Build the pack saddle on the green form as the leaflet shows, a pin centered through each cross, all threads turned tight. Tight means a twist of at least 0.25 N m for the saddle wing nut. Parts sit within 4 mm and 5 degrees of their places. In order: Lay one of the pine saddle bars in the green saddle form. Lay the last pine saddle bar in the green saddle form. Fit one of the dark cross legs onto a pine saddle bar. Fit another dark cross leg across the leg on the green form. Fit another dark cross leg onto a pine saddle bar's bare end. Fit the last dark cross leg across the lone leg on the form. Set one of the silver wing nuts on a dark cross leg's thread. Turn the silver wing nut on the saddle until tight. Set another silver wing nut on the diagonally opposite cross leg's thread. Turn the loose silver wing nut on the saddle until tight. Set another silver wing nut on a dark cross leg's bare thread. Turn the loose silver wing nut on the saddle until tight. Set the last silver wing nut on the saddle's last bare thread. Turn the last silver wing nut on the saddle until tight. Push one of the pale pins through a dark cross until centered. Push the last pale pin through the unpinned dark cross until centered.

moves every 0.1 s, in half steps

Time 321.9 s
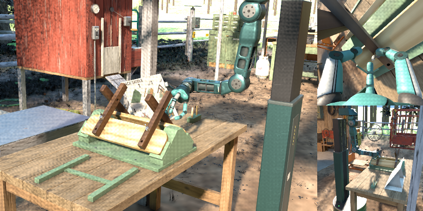C514 R515624683459570442514568572043t500469652i524514651m473515652e597584696

R538526505i508504502
R538506501
R529484508i499500500
R513466500i496498499
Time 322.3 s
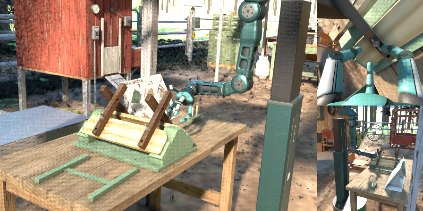C514 R521627684460570441514568572051t500469652i535520654m473515652e601585694

R502454471i494497499
R493466455i495497499
R489496460
R480514480
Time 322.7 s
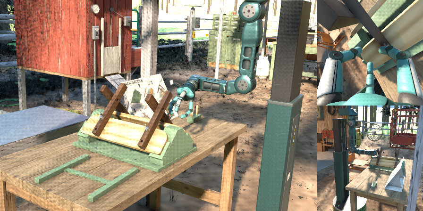C514 R521620678460571442514568572047t500469652i528516653m473515652e604585692

R471508498
R467500516
R468506525
R477516528i505503502
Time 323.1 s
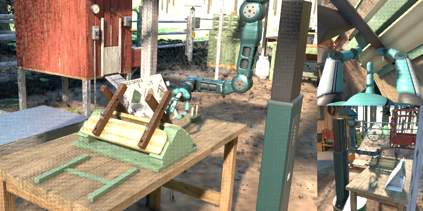C514 R516621680460570441514568572042t500469652i522513651m473515652e599585694

R492524529i507504502
R508528524i507504502
R524528517i506504502
R533522503
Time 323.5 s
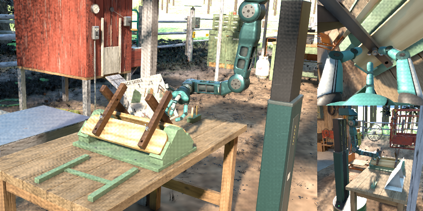C514 R516625684460570441514568572046t500469652i528516653m473515652e597584696

R536512489
R527502484
R514500490i496498499
Ri494496498
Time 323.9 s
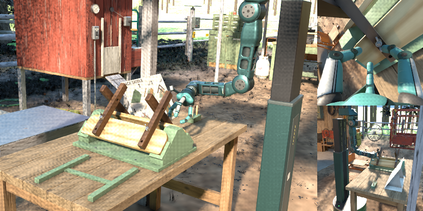C514 R522627682460570442514568572051t500469652i535520654m473515652e601585693

Ri492495498
Ri491495498
Ri490494497
R504496501t500505500i496498498m504498500
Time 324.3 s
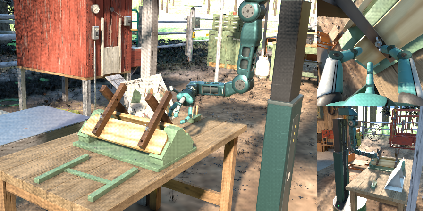C514 R522628682460571442514568572050t500469652i533519654m473515652e601585693

R502492507t500510500i498499499
R501484515t500507500m504498500
R503478520t500505500m504497500
R501480520496508492500t500503500m504498500
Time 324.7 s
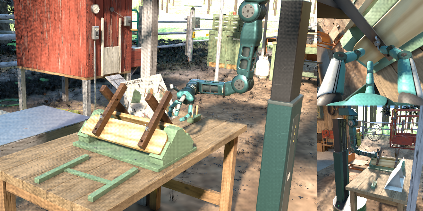C514 R522625685460570441514568572040t500477652i531518653m478513652e601585694

R488488515485526478500m504498500
R477494511476542466500t500506498i491495497m507496497
R473496510472550460500t500501500i498499500m501499500
R479498505478542467500t500499500i494497500m501500500
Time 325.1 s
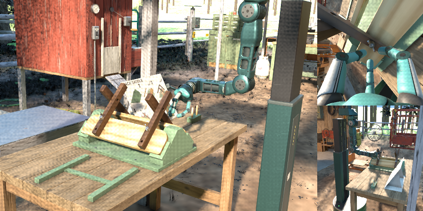C514 R519623687460571441545571555029t500482651i526515651m483510651e602585693

R486504497487522483500i493496501
R491512490t500506498i491495497m508496497
R488518485t500516493i481489491m520489489
R488518485498506495500t500499501i498499501m499501501
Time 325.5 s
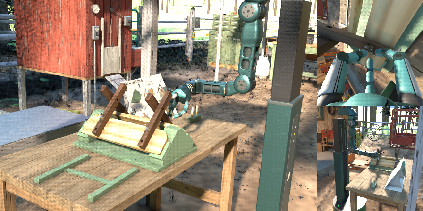C514 R516625686460570441555570546014t500486650i517510649m489506649e603585692

R495508490491520484500i501501503
R500502494483530475500
R498500493480534472500t500488505
R494500492480534472500t500487505
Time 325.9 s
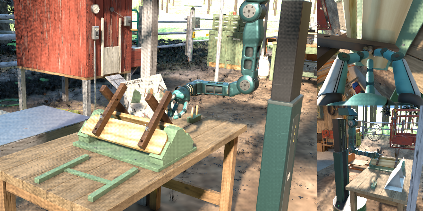C514 R516626685460570441571564528019t500487649i518510652m483510652e607585690

R494500494480536472500t500486505
R496500494481536470500
R496496499480536472500i498499500
R497496501480536472500
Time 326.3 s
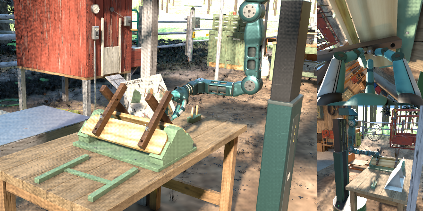C514 R515626684460571442587550501029t500474654i520511653m483510652e611584688

R497496501480536472500t500499500
R496498499481534470500t500502500i497498499
R496498501481534470500t500503499
R497500501483530477500t500504499
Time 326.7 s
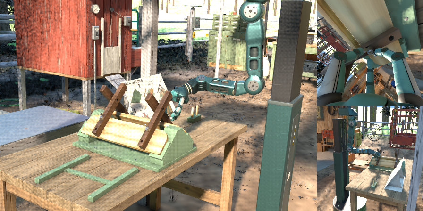C514 R514625684460571442592532477029t500474654i520511653m482510652e614584688

R499500502490518488500t500505498i496498498
Rt500505498i495497498
Rt500506498
Rt500506498i494497497
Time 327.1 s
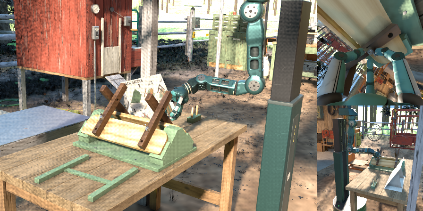C514 R514625684460570441591523465029t500476654i521512653m482510652e615584688

R504502501504492506500t500507498i494496497
R506502502516474521500i493496497
R510496508521462531500t500507497i493496497
R515484518521462531500t500505498
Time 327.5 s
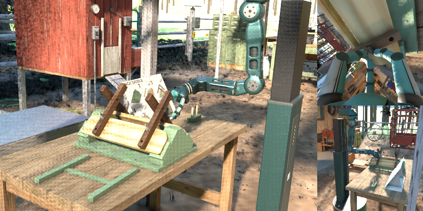C514 R515624685460571442591539485021t500482651i516509651m482510652e614584687

R512480519519464530500t500502499
R505488517522460533500t500498501i499499500
R496498511525454537500t500496502i503502502
R492502510528452540500i504502502
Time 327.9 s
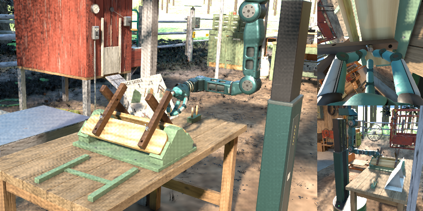C514 R516622688460571442578560519021t500481652i515509651m482510652e609584689

R492504510528452540500
R492504512528452540500t500499500i502501501
R492502512528450540500
R492502510528450540500
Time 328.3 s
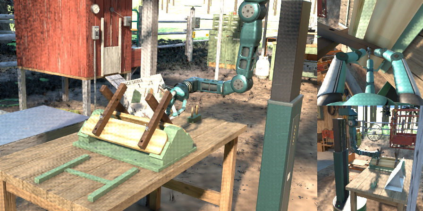C514 R514623690460571442546570554024t500479652i518510653m482510652e600585694

R492504506522460533500
R492508497511478517500
R493514489
R491518484
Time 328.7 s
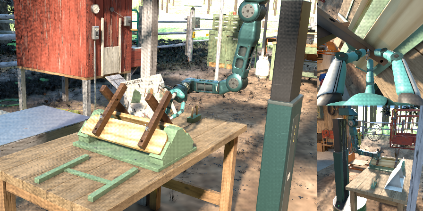C514 R513625689460571441530570564024t500479652i518510653m482510652e595584698

R492518487498506495500
R496512494490518486500
R503506499483528477500
R504502501482532474500
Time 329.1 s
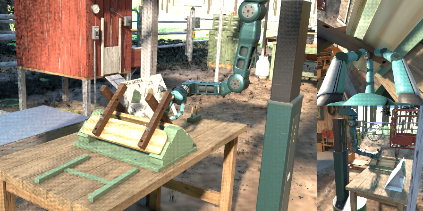C514 R512627688460570441546571554025t500479653i518510653m482510652e596584697

R506502500482534472500
R506502500482534472500
R507502498482534474500m499501500
R504502499482534474500t500504499
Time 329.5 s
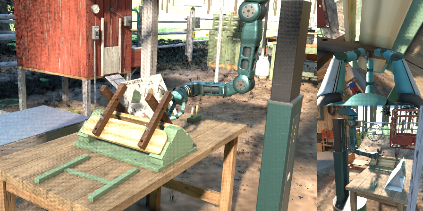C514 R513628688460571442568566532026t500475654i518510653m484509652e602585693

R504502499480534472500
R503502499480532472500t500506498m497502501
R503500499480534472500t500508498
R503500497482534472500t500509497m496502501
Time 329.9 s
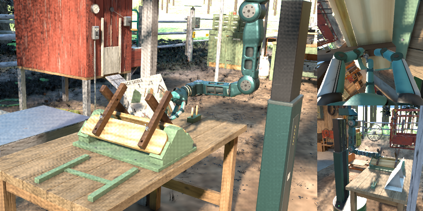C514 R514628688460570441583555510026t500474654i518510653m484509652e607585690

R503500499485528478500
R501500498490516486500t500511496m495503501
Rt500512496
Rt500513495m494504502
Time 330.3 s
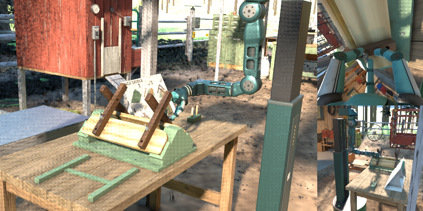C514 R514628688460570442588547496026t500474654i518510653m484509651e610584688

Rt500514495m493504502
R500500500502498501500t500509495i505503500m488507502
R497500501507488509500t500503495i509505500m482511502
R496498501511478517500t500502495i509505500m480512501
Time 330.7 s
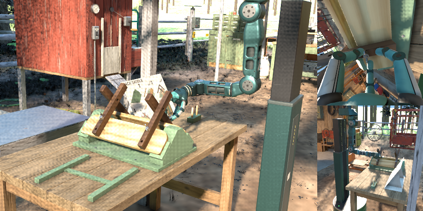C514 R514628688460570442585552503037t500476651i523513653m475515653e609584689

R495498502514474520500t500500496m482510501
R497500503513478517500t500498499m498501500
R499500502507488511500t500494503m506497500
Rt500494504m508495500
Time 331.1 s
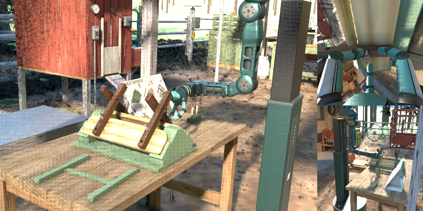C514 R513628688459570442578560518047t500472650i527516653m469518653e605585691

Rt500495503
hold
R504492506t500504500i495497499m504498499
R513478517t500505500i495497500m505497500
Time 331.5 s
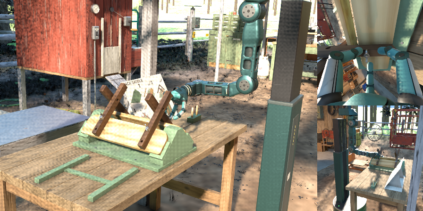C514 R514627689460570441578560517042t500471652i525515652m474515653e606585691

R520470535504496499500m505497500
R523474549511490498500t500505498i493496497m508496497
R520488562525480494500t500501500i499499500m502499500
R520510580539466491500
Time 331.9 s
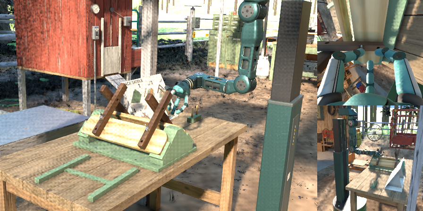C514 R519623699467578447577555532031t500476652i520512651m479512652e603585692

R520526594552456487500
R519534600555450483500
R519538600555448483500
R520538598555448483500
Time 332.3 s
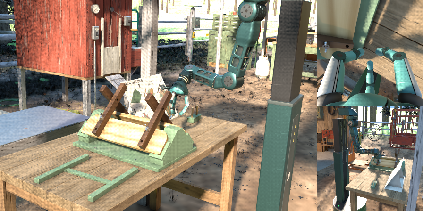C514 R523631720490596473563527573034t500475652i522512653m478513653e591583703

R521538597555448482500
R521536595556448480500
R523534595554448479500
R525530596552448478500
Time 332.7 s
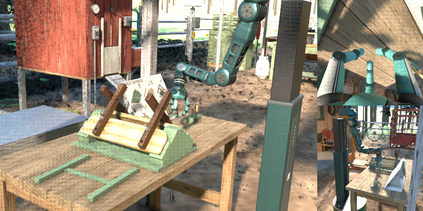C514 R529638741506599510532488594034t500475652i522512653m478513653e582580710

R529522597549446475500
R531514598548446473500
R536504596545444469500
R538494594542444466500
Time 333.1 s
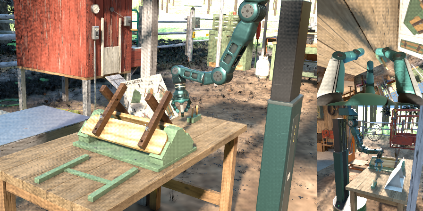C514 R535640762514588545490456589034t500475652i522512653m478513653e578578712

R542482591539444463500
R544472590537444462500
R547464587534444459500
R550462586533444456500
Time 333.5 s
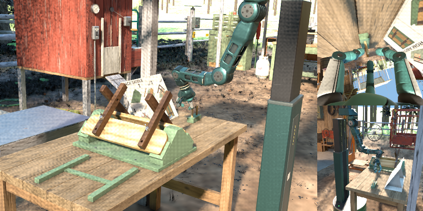C514 R544634781513570570445446564034t500475652i522512653m478513653e579579711

R550464581531446456500
R546474574530450458500
R537494558523460466500
R523524531514476479500
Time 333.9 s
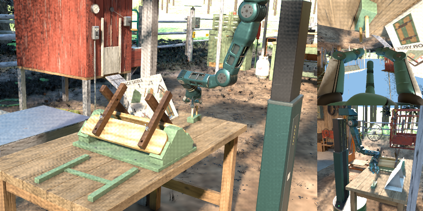C514 R553630795505555584416457533034t500475652i522512653m478513653e583580709

R510538512507490492500
R504526501
R500508500
hold
hold
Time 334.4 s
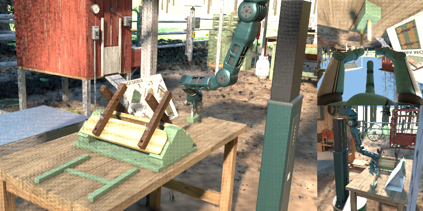C514 R553634796504553585415458530034t500475652i522512653m478513653e584581709

R502510511
R505522523
R504536525
R502540518
